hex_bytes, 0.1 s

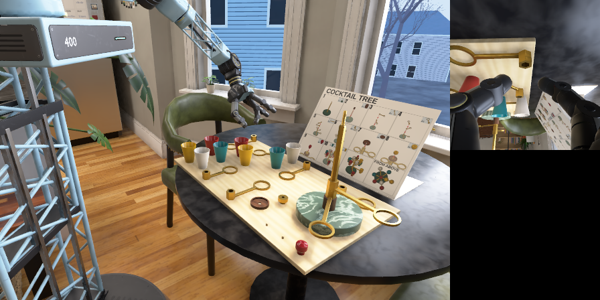R 109 415 1240, 33 84 -44, 85 -6 52, 37, tips 0 -31 176, 30 125 157, 0 29 178, -30 124 157. Base. Camera 513, 0 41 91, 100 1 0

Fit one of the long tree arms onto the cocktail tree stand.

7FC804821800800800C1E800800800800800800800800800800800800800800800
